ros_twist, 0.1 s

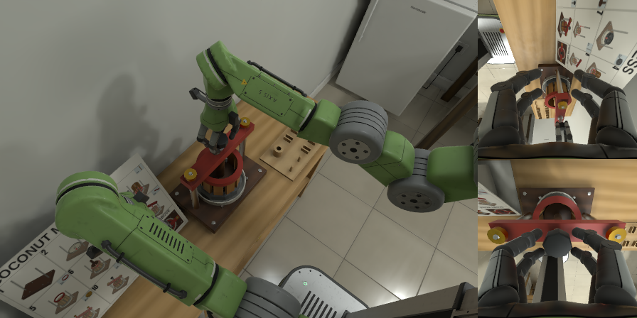R 604 -62 276, 0 0 -100, 3 -100 0, 45, tips 18 -30 147, 18 31 147, -18 31 147, -18 -31 147. L 571 222 294, 11 -26 -96, 99 2 11, 50, tips 19 33 146, 18 -33 146, -18 -34 146, -18 33 146. Base. Camera 293 300 928, 30 -45 -84, -78 -62 5

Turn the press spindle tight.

right_twist: {linear: {x: 0.000, y: 0.000, z: 0.000}, angular: {x: 0.00, y: 0.01, z: 1.86}}
right_gripper: {position: 0.045}
right_thumb: {thumb_x: 0.000, thumb_y: 0.000, thumb_z: 0.000}
right_index: {index_x: 0.000, index_y: 0.000, index_z: 0.000}
right_middle: {middle_x: 0.000, middle_y: 0.000, middle_z: 0.000}
right_ring: {ring_x: 0.000, ring_y: 0.000, ring_z: 0.000}
left_twist: {linear: {x: 0.000, y: 0.000, z: 0.000}, angular: {x: 0.00, y: 0.00, z: 0.00}}
left_gripper: {position: 0.050}
left_thumb: {thumb_x: 0.000, thumb_y: 0.000, thumb_z: 0.000}
left_index: {index_x: 0.000, index_y: 0.000, index_z: 0.000}
left_middle: {middle_x: 0.000, middle_y: 0.000, middle_z: 0.000}
left_ring: {ring_x: 0.000, ring_y: 0.000, ring_z: 0.000}
cmd_vel: {linear: {x: 0.000, y: 0.000}, angular: {z: 0.00}}
